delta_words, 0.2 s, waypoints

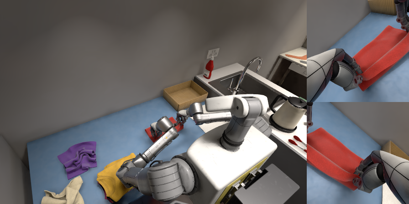R 263 1012 926, 6 99 -9, -57 11 81, 2, tips 18 46 132, 24 64 135, 7 64 135, -11 58 131. L 85 1011 807, 5 99 -10, 44 -11 -89, 0, tips 18 -48 131, 24 -65 135, 6 -63 135, -12 -60 131. Base. Camera 1081, 4 66 75, 100 -5 0

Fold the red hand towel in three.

R left 9 down 1 away 15 tipnear 1 tipright 1 close 2t501516493i499486494m500493497r500500500 L left 10 down 1 away 17 tipnear 1 ccw 1 tipright 1t501486494i499514495m500505498r500500500 B500500500
